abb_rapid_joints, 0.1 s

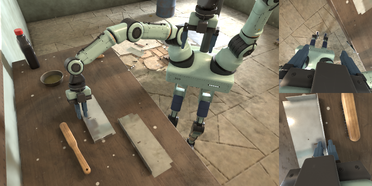R joints 27 48 -11 46 15 60 -91, 545 -482 911, 35 15 -93, 73 -66 17, 18. L joints -48 21 3 79 -17 93 52, 292 -58 1189, 0 0 -100, 0 -100 0, 94. Torso joints 340. Camera 991 -79 1583, -68 -21 -70, -29 96 0
T_ROB_R: MoveAbsJ [26.6,48.4,-11.2,46.5,14.7,60.2,-91.0], vmax, fine, tool0;
T_ROB_R: g_MoveTo 17.5;
T_ROB_L: MoveAbsJ [-47.8,21.0,3.4,79.5,-16.8,92.8,51.5], vmax, fine, tool0;
T_ROB_L: g_MoveTo 94.0;
Set_torso [340.1];

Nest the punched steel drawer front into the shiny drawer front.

T_ROB_R: MoveAbsJ [26.6,49.4,-11.1,46.2,14.8,59.4,-91.0], vmax, fine, tool0;
